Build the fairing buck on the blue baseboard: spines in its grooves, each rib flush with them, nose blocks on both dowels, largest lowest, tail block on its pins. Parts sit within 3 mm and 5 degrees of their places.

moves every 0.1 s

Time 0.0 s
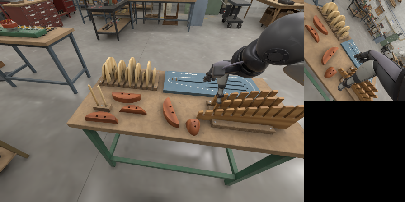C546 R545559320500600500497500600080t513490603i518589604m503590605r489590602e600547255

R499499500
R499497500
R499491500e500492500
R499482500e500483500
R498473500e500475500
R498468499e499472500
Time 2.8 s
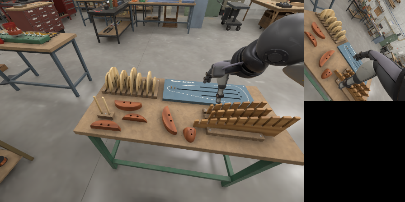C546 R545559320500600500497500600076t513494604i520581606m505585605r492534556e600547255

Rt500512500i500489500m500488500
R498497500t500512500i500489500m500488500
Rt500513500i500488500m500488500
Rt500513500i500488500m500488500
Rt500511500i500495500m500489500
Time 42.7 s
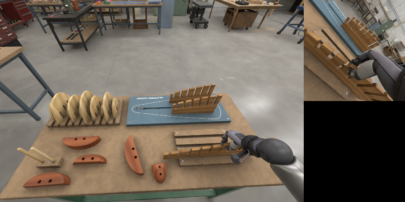C546 R578627306500600500495500600007t513527604i520547606m505547605r492534553e600595212

Rr500500498
Rr500500498
hold
Rm500493497r500500498
hold
R499494500r500501498
R499484500
R499471501
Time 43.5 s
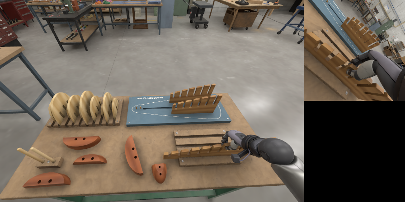C546 R578626306500600500495500600007t513527604i520547606m506547605r492535549e600595212

R498462500t502517494r500501498
R498451500
R498442500e508494521
R499435501e510488527
R499432500
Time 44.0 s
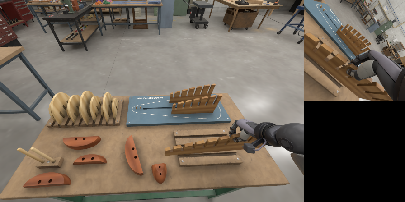C546 R578605307500600500495500600007t513527604i520547606m506547605r492536547e603592219

R498434502
R496437505
R492447515
R488461528501500501500
R483477542
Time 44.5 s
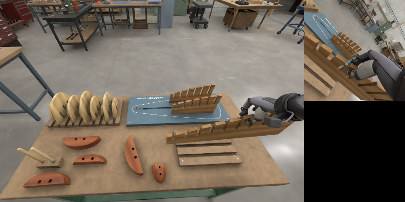C546 R576581311500600500495500600007t513527604i520547606m506547605r492536547e607579233

R479489553
R476496560502500500500
R475499562
R475499563503500500500
R475499563
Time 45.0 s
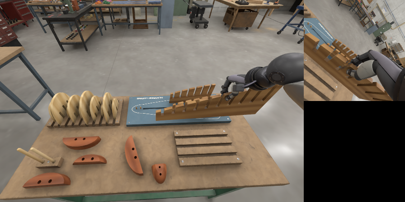C547 R567578335499600502495498600007t513527604i520547606m506547605r492536547e605563251

R475499562503500501500
R475499562
R475499562503500501500e470482548
R475499562
R475500562503500501500
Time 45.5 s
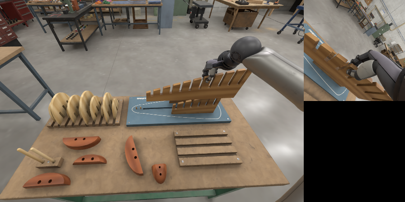C547 R557578362498600504495496600007t513527604i520547606m506547605r492536547e593552272

R476501561
R480506551
R486515535502500500500
R493518519
R498512507
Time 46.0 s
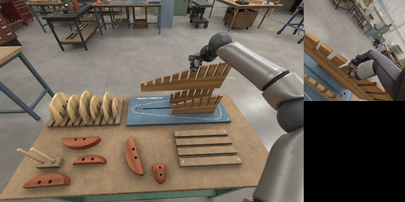C547 R549583382497600506495494600007t513527604i520547606m506547605r492536547e579551286

hold
R499499499
hold
hold
hold
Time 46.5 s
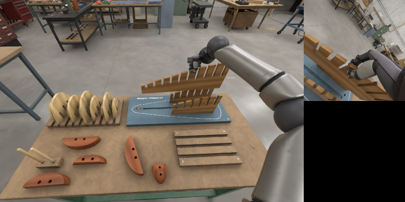C547 R549585383497600507495493600007t513527604i520547606m506547605r492536547e579551287

hold
R499497497
R499496496
hold
hold
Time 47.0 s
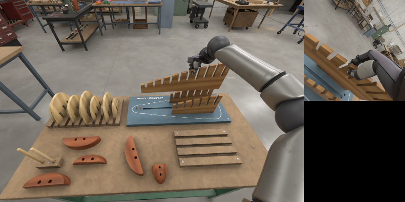C547 R549584382497600507495493600007t513527604i520547606m506547605r492536547e579551286

hold
Rt503517494
hold
R498499498
R498507499502502501500e504507499
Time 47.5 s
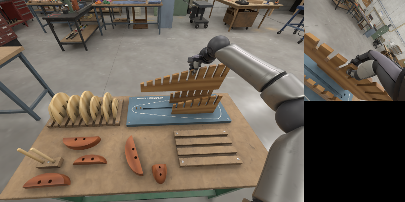C547 R549584382497600507495493600007t513527604i520547606m506547605r492536547e579551286

R499518499503503501500
R499531499504503501500
R499539498504502501500
R499544496503501501500
R499546495503500501500
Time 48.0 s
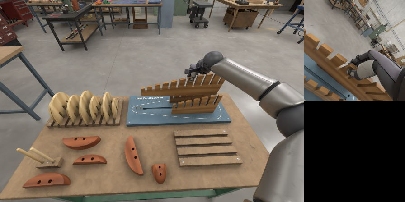C547 R549597382496599511499489599007t513527604i520547606m506547605r492536547e582556285

R499546494503500500500e509518497
R499546494503500500500e507519499
R499543495503500500500e505518500
R499539496503500500500
R499527496
